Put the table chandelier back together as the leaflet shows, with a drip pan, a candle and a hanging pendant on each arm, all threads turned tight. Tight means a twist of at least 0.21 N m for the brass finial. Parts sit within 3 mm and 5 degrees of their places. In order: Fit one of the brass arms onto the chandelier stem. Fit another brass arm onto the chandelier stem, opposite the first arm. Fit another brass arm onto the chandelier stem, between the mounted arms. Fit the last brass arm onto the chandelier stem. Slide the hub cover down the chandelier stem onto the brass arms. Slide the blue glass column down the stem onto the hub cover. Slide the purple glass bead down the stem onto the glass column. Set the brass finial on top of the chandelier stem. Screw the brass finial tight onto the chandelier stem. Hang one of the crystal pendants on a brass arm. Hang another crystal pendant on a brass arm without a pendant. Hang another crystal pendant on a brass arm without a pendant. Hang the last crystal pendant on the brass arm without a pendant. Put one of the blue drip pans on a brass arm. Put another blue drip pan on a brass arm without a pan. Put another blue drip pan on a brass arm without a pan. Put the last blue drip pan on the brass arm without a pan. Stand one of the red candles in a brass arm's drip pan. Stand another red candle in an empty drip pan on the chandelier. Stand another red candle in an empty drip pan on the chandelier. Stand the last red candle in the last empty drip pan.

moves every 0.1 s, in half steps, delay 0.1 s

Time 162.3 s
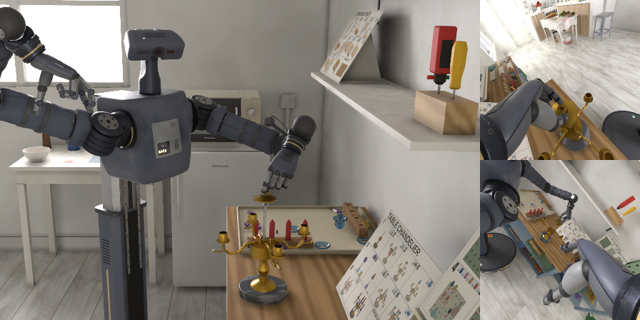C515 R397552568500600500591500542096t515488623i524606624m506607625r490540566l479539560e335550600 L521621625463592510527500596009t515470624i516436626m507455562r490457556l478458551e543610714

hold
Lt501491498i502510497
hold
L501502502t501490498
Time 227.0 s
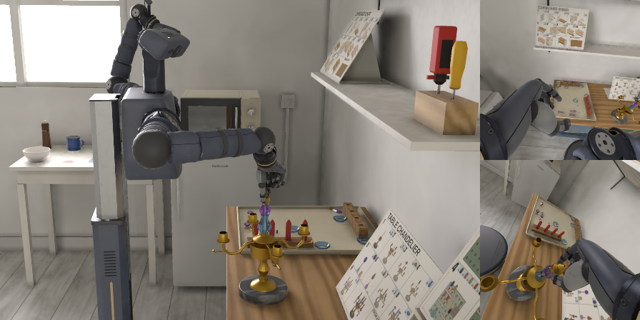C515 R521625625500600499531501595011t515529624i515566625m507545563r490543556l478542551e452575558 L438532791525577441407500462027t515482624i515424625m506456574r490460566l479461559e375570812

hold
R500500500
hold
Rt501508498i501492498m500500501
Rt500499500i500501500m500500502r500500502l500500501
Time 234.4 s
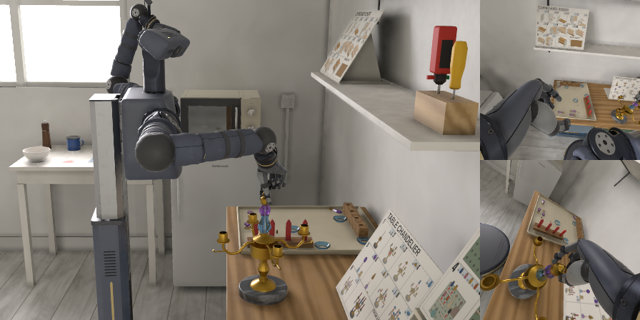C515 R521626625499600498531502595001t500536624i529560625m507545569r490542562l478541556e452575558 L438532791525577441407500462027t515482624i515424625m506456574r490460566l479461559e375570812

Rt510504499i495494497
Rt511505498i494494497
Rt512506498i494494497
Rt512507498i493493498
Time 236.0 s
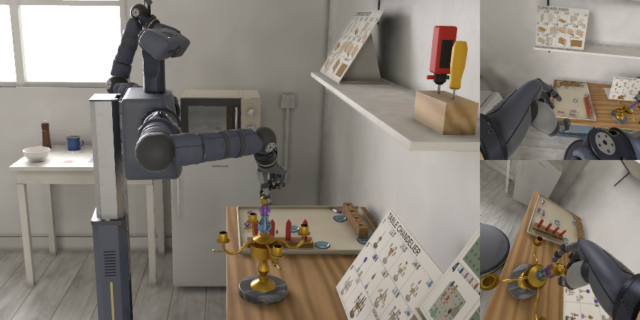C515 R521626625499600498531502595008t498531624i531563625m507545569r490542562l478541556e452575558 L438532791525577441407500462027t515482624i515424625m506456574r490460566l479461559e375570812

Rt509510499i494489497
Rt509506500i495493499
Rt509505500i495494498
Ri494494498
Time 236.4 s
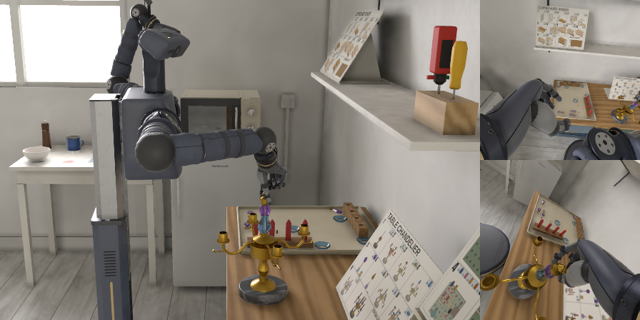C515 R521626625499600498531502595003t501534624i529560625m507545569r490542562l478541556e452575558 L438532791525577441407500462027t515482624i515424625m506456574r490460566l479461559e375570812

Rt510505498i494494497
Rt511506498i494494497
Rt512507498i494494497
Rt512508498i494493498
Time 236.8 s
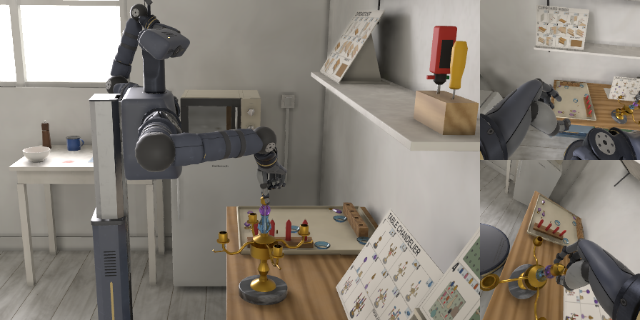C515 R522626625499600498531502595009t506530624i522563625m507545569r490542562l478541556e452575558 L438532791525577441407500462027t515482624i515424625m506456574r490460566l479461559e375570812

Rt511509497i494492497
Rt510510497
Rt504500500i497501500
Rt502497500i499504500
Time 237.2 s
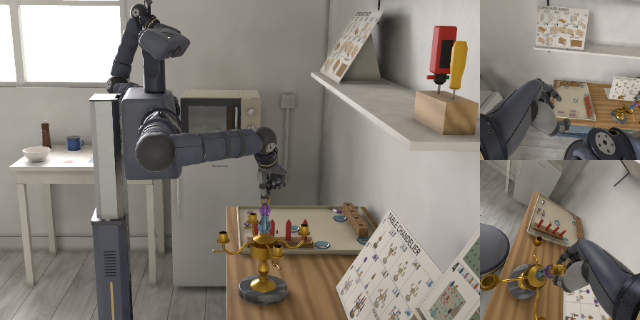C515 R522626625499600498531502595013t513527624i515565625m507545569r490542562l478541556e452575558 L438532791525577441407500462027t515482624i515424625m506456574r490460566l479461559e375570812

Rt501496500i500505500
Rt497498500i504503500
R500500500t491501500i510500500
Rt485506500i514495500
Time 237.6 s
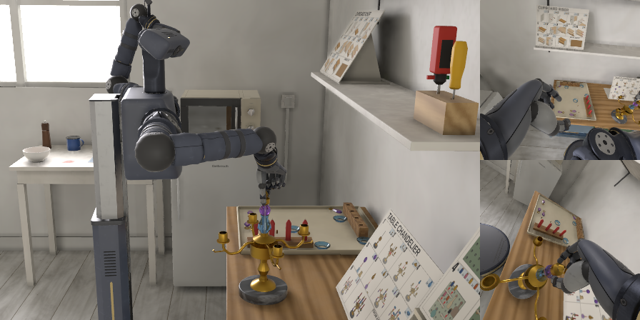C515 R521626625499600498531502595018t512524624i517570625m507545569r490542562l478541556e452575558 L438532791525577441407500462027t515482624i515424625m506456574r490460566l479461559e375570812

Rt486508500i513493500
Rt493509499i506492499
Rt502510499i499491499
Rt508511499i494489498
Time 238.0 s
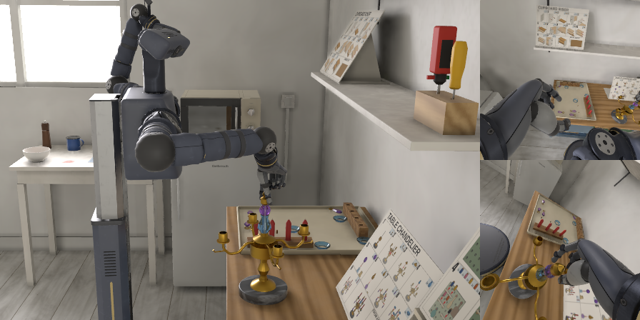C515 R521626625499600498531502595003t498534624i531561624m507545569r490542562l478541556e452575558 L438532791525577441407500462027t515482624i515424625m506456574r490460566l479461559e375570812

Rt510506500
Ri495493498
Rt509505499
Rt509505499i494494497
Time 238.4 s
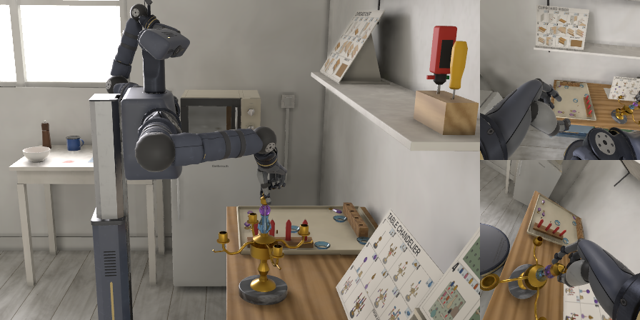C515 R521626625499600498531502595003t501534624i528560625m507545569r490542562l478541556e452575558 L438532791525577440407500462027t515482624i515424625m506456574r490460566l479461559e375570812

Rt511506498i494494497
Rt511507498i493494497
Rt511508497i493493497
Rt511509497i494492497
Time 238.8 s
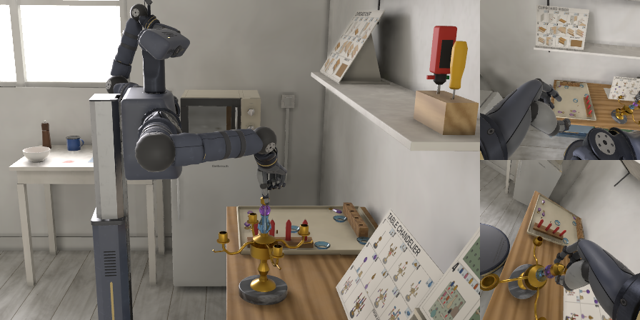C515 R522626625499600498531502595009t506530624i522564625m507545569r490542562l478541556e452575558 L438532791525577441407500462027t515482624i515424625m506456574r490460566l479461559e375570812

Rt510510497i495491497
Rt505500500i497501500
Rt502498500i498503500
Rt501496500i499505500
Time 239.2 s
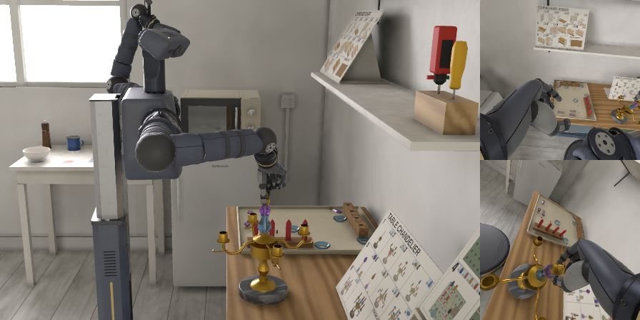C515 R522626625499600498531502595013t514527624i515566625m507545569r490542562l478541556e452575558 L438532791525577441407500462027t515482624i515424625m506456574r490460566l479461559e375570812

Rt499497500i502503500
Rt493500500i508501500
Rt487504500i513497500
Rt485508500i514493500
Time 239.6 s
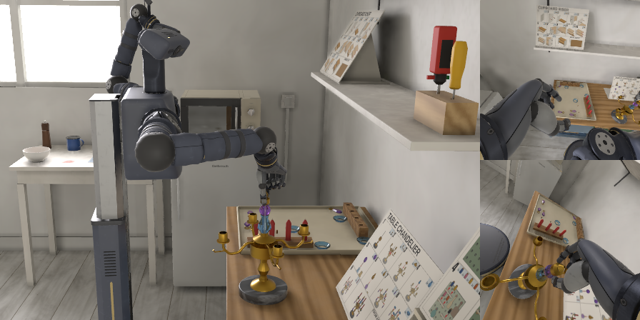C515 R521626625499600498531502595017t510524625i520569625m507545569r490542562l478541556e452575558 L438532791525577441407500462027t515482624i515424625m506456574r490460566l479461559e375570812

Rt490508499i509492499
Rt499509499i502491499
Rt506510499i496490498
Rt509510499i494490498
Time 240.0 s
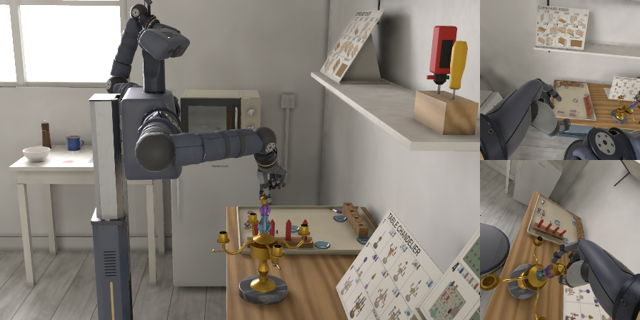C515 R521626625499600498531502595003t499534624i531560624m507545569r490542562l478541556e452575558 L438532791525577441407500462027t515482624i515424625m506456574r490460566l479461559e375570812

Rt509506500i495493498
Ri495494498
Rt509505499i494494497
Rt510506498i494494497
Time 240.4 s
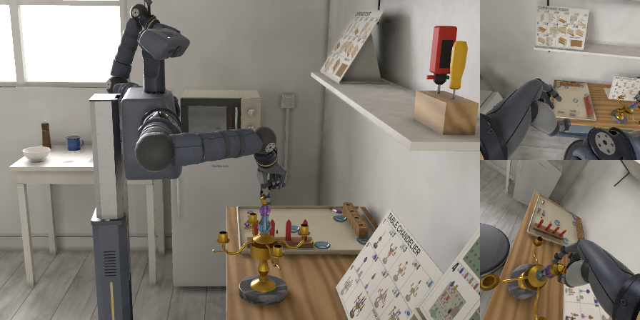C515 R521626625499600498531502595004t501534624i528560625m507545569r490542562l478541556e452575558 L438532791525577441407500462027t515482624i515424625m506456574r490460566l479461559e375570812

Rt511506498i493494497
Rt512507498i494494498
Rt512508498i494493498
Ri495492497
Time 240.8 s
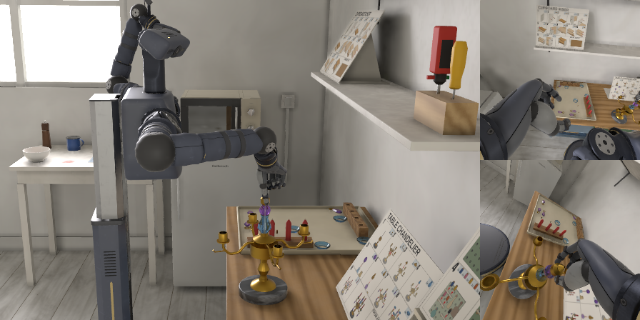C515 R522626625499600498531502595011t509528624i520565625m507545569r490542562l478541556e452575558 L438532791525577441407500462027t515482624i515424625m506456574r490460566l479461559e375570812

Rt509511497
Rt503500499i497502499
Rt502497499i499505500
Rt500496499i500505500
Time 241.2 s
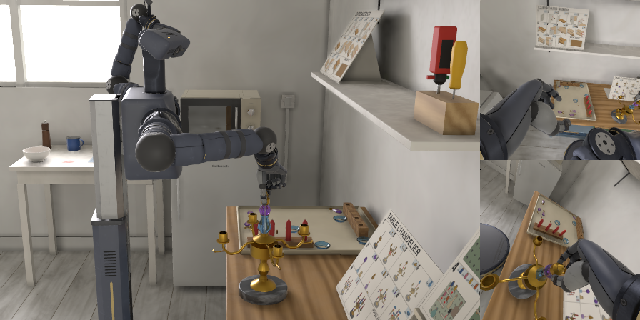C515 R522626625499600498531502595014t513527624i515567625m507545569r490542562l478541556e452575558 L438532791525577441407500462027t515482624i515424625m506456574r490460566l479461559e375570812

Rt496498500i505502500
R500500500t489502500i511498500
Rt485506500i514494500
Rt487508500i512493500
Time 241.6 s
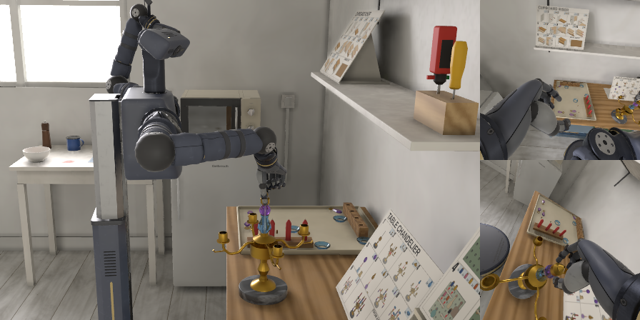C515 R521626625499600498531502595015t504526624i526568625m507545569r490542562l478541556e452575558 L438532791525577440407500462027t515482624i515424625m506456574r490460566l479461559e375570812

Rt495509500i505492500
Rt503510500i498491499
Rt508511499i494489498
Rt509506500
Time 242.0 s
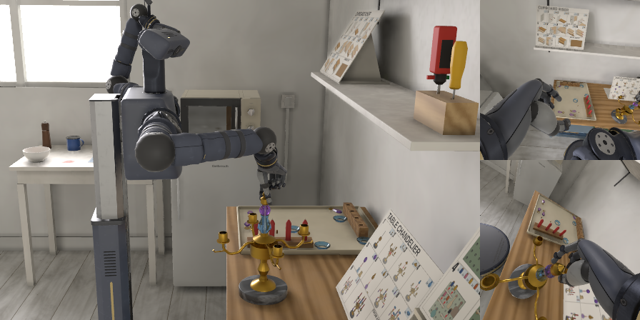C515 R521626625499600498531502595002t499535624i530560625m507545569r490542562l478541556e452575558 L438532791525577441407500462027t515482624i515424625m506456574r490460566l479461559e375570812

Rt509505500i495493498
Rt510505499i495494497
Rt510505499i494494497
Rt511505498i494494497
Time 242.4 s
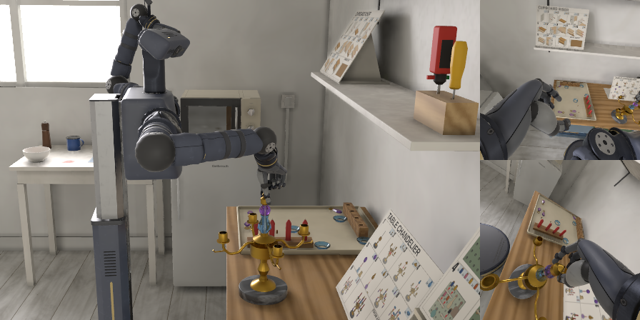C515 R522626625499600498531502595005t503533624i527562625m507545569r490542562l478541556e452575558 L438532791525577440407500462027t515482624i515424625m506456574r490460566l479461559e375570812

Rt511506498i493493497
Rt511507497i493493497
Rt511509497i494492497
Ri496491497
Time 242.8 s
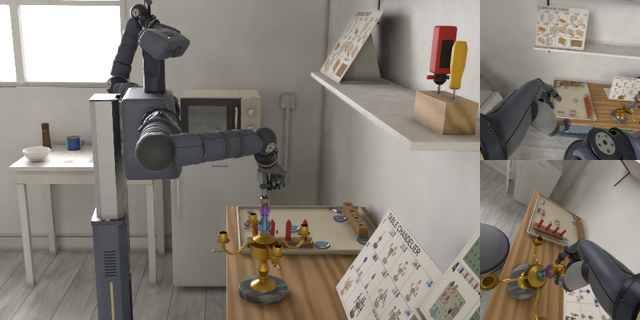C515 R522626625499600498531502595011t509529624i519565625m507545569r490542562l478541556e452575558 L438532791525577441407500462027t515482624i515424625m506456574r490460566l479461559e375570812

Rt504500500i497501500
Rt502498500i498503500
Rt501496500i499505500
Rt498497500i503503500
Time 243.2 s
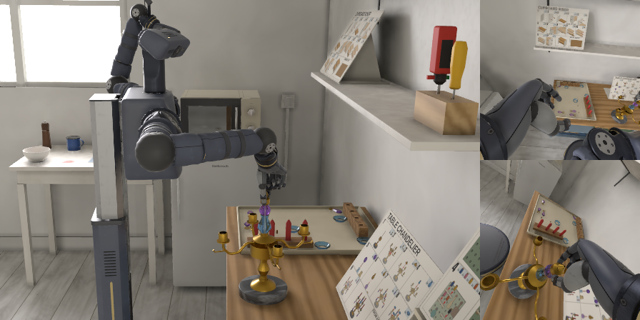C515 R521626625499600498531502595015t514526624i515568625m507545569r490542562l478541556e452575558 L438532791525577441407500462027t515482624i515424625m506456574r490460566l479461559e375570812

Rt491500500i509500500
Rt486505500i514496500
Rt486508500i514493500
Rt492509500i508492500
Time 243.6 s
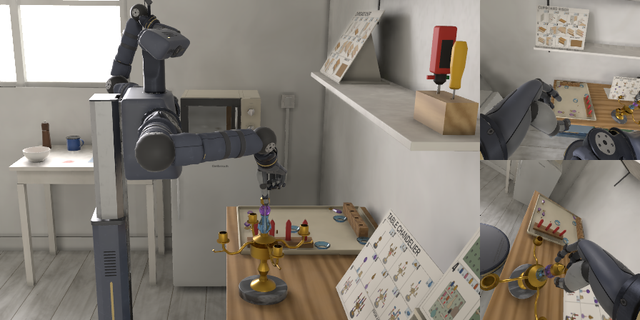C515 R521626625499600498531502595014t503527624i526568625m507545569r490542562l478541556e452575558 L438532791525577441407500462027t515482624i515424625m506456574r490460566l479461559e375570812

Rt500509499i500491499
Rt507511499i495490498
Rt509510498i494490497
Rt509505500i495493498
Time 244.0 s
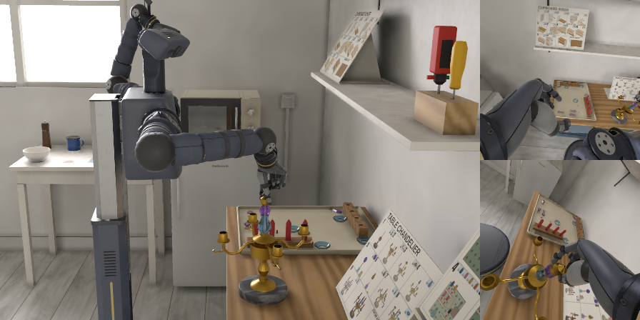C515 R521626625499600498531502595002t500535624i530560625m507545569r490542562l478541556e452575558 L438532791525577441407500462027t515482624i515424625m506456574r490460566l479461559e375570812

hold
Rt509505499i494494497
Rt511505498i494494497
Rt512506498i493494497
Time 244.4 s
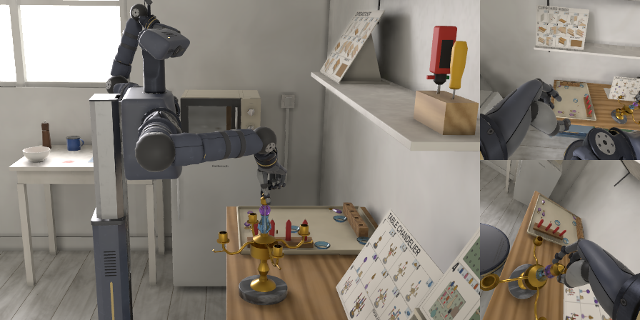C515 R521626625499600498531502595006t503532624i526562625m507545569r490542562l478541556e452575558 L438532791525577440407500462027t515482624i515424625m506456574r490460566l479461559e375570812

Rt512507498i493493497
Rt511508497i493492497
Rt510510497
hold
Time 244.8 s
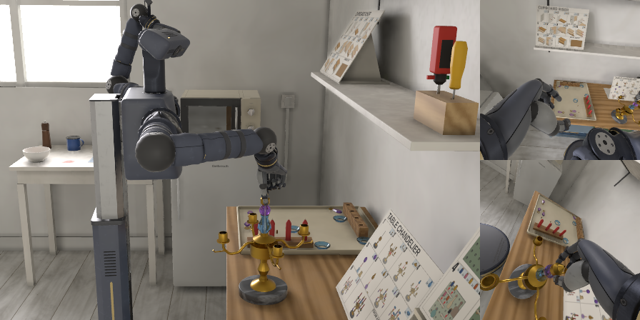C515 R522626625499600498531502595012t511528624i517565625m507545569r490542562l478541556e452575558 L438532791525577441407500462027t515482624i515424625m506456574r490460566l479461559e375570812

Rt503499500i498502500
Rt502496500i499505500
Rt500496500i501505500
Rt494499500i506502500
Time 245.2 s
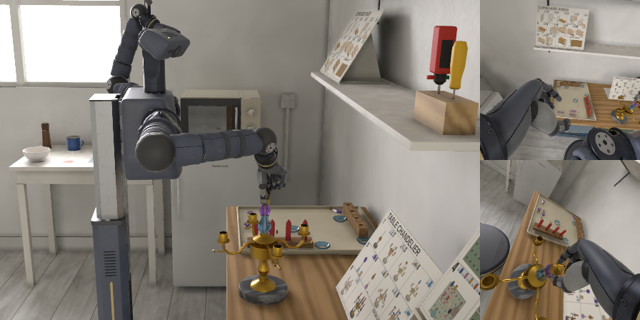C515 R522626625499600498531502595016t514525624i515568625m507545569r490542562l478541556e452575558 L438532791525577441407500462027t515482624i515424625m506456574r490460566l479461559e375570812

Rt488503500i512498500
Rt485507500i514493500
Rt489508500i510492500
Rt497509499i503492499
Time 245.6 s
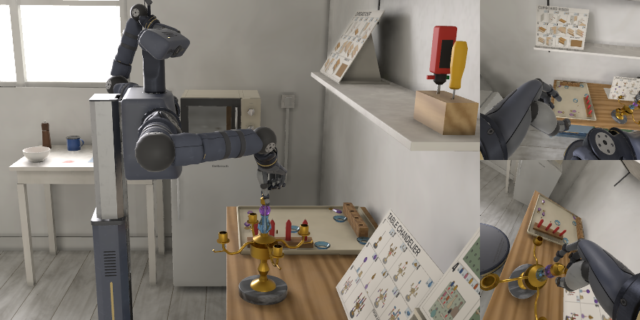C515 R521626625499600498531502595012t500528625i529566625m507545569r490542562l478541556e452575558 L438532791525577441407500462027t515482624i515424625m506456574r490460566l479461559e375570812

Rt505510499i497491498
Rt508511499i494490498
Rt509506500i495492498
Ri495493498
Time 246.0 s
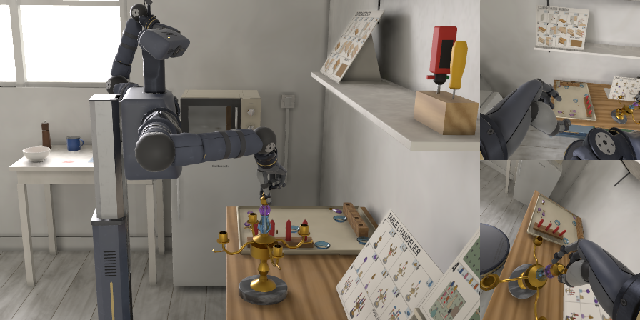C515 R521626625499600498531502595002t500535624i529560625m507545569r490542562l478541556e452575558 L438532791525577441407500462027t515482624i515424625m506456574r490460566l479461559e375570812

Rt509505499
Rt510505498i494494497
Rt511506498i493494497
Rt512506498i493494497
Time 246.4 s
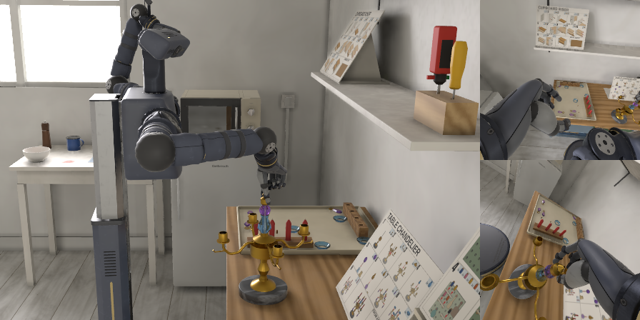C515 R522626625499600498531502595006t503532624i525562625m507545569r490542562l478541556e452575558 L438532791525577440407500462027t515482624i515424625m506456574r490460566l479461559e375570812

Rt512508498i494493497
Rt511509497i495492497
Rt509510497
Rt504500500i497501500
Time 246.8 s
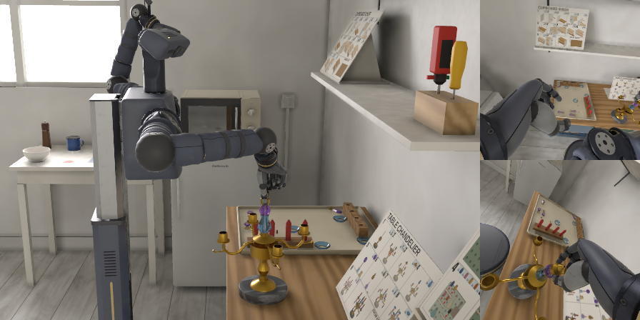C515 R522626625499600498531502595012t512528624i517565625m507545569r490542562l478541556e452575558 L438532791525577441407500462027t515482624i515424625m506456574r490460566l479461559e375570812

Rt502497500i499504500
R498500501t501496500i500505500
Rt497498499i504503500
Rt490501499i510499500
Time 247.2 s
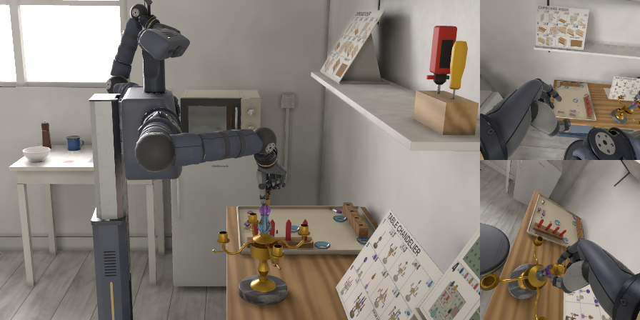C515 R521626625499600498531502595017t514525624i516570625m507545569r490542562l478541556e452575558 L438532791525577441407500462027t515482624i515424625m506456574r490460566l479461559e375570812

Rt485505500i514494500
Rt486508500i513492500
Rt493508500i506492500
Rt502510500i499491499
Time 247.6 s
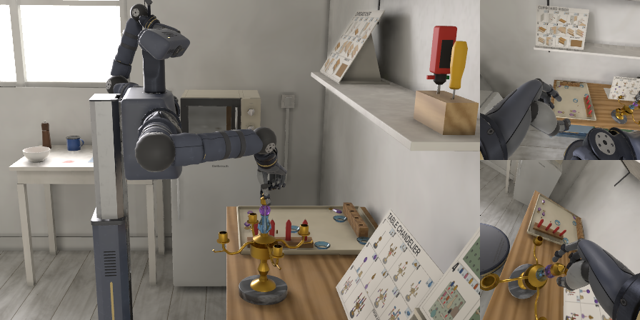C515 R521626625499600498531502595009t499530624i531564625m507545569r490542562l478541556e452575558 L438532791525577441407500462027t515482624i515424625m506456574r490460566l479461559e375570812

Rt507511500i494490498
Rt509507500i494492498
Rt509506500
Rt509505499i495494498
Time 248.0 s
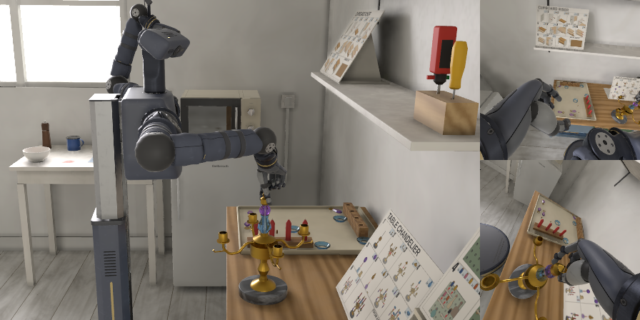C515 R521626625499600498531502595002t500535624i529560625m507545569r490542562l478541556e452575558 L438532791525577441407500462027t515482624i515424625m506456574r490460566l479461559e375570812

Rt510505498i495494497
Rt511506498i494494497
Rt511507498i493494497
Rt511508498i493494497
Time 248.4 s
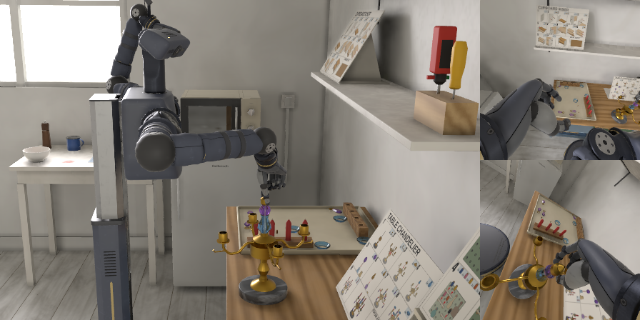C515 R522627625499600498531502595008t505531624i525562625m507545569r490542562l478541556e452575558 L438532791525577441407500462027t515482624i515424625m506456574r490460566l479461559e375570812

Rt511509497i494492497
Rt510510497i495491497
Rt505500500i496501500
Rt503498500i498503500
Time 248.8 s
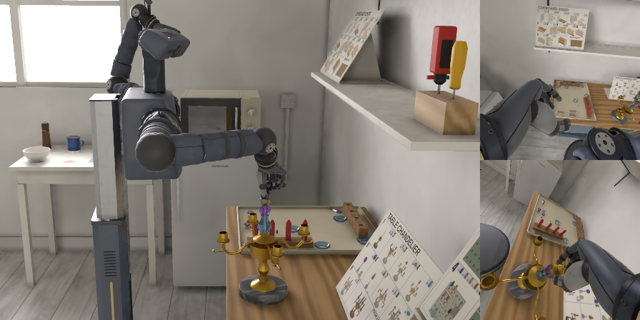C515 R522627625499600498531502595012t513528624i516565625m507545569r490542562l478541556e452575558 L438532791525577441407500462027t515482624i515424625m506456574r490460566l479461559e375570812

Rt502496499i500505500
Rt499497499i502504500
Rt493500500i508501500
Rt487504500i513496500
